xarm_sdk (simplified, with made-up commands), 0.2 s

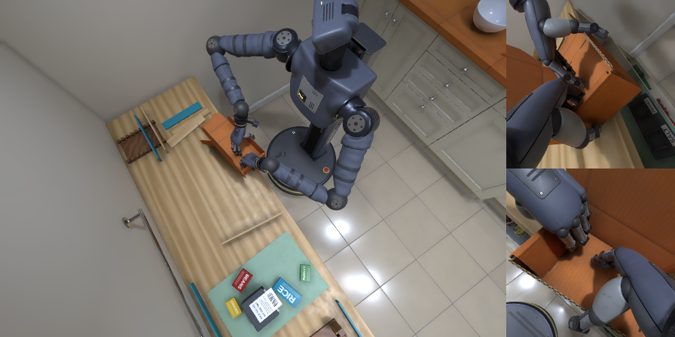R 392 -92 830, -25 25 -94, 95 25 -18, 96, tips 17 -7 123, 21 106 124, 6 107 124, -10 109 120, -28 104 102. L 438 14 824, 26 1 -97, -6 100 -1, 24, tips 15 -31 123, 21 -72 126, 4 -70 125, -13 -66 121, -27 -67 109. Base. Camera 610 376 1995, -14 -28 -95, -82 58 -5
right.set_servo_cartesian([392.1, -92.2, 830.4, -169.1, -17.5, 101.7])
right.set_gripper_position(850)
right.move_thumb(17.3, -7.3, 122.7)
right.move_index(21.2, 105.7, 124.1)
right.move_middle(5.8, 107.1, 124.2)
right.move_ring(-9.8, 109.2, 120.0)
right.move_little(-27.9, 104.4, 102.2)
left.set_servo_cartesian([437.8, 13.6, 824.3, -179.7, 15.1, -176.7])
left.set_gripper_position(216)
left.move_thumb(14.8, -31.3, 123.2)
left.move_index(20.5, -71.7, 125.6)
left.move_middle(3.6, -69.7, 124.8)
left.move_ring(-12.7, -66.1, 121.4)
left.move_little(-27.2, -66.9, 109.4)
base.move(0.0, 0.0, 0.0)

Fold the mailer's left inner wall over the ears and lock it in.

right.set_servo_cartesian([384.8, -94.2, 808.8, -163.7, -18.4, 101.1])
right.move_thumb(13.2, -7.5, 122.7)
right.move_middle(3.4, 105.9, 125.8)
right.move_ring(-12.3, 108.6, 121.4)
right.move_little(-27.7, 104.4, 102.4)
left.set_servo_cartesian([436.2, 15.8, 818.0, -179.9, 11.7, -176.8])
left.set_gripper_position(60)
left.move_thumb(17.7, -54.0, 114.7)
left.move_index(20.4, -55.7, 121.6)
left.move_middle(4.7, -61.7, 122.9)
left.move_ring(-12.5, -63.8, 121.2)
left.move_little(-27.9, -66.4, 109.4)
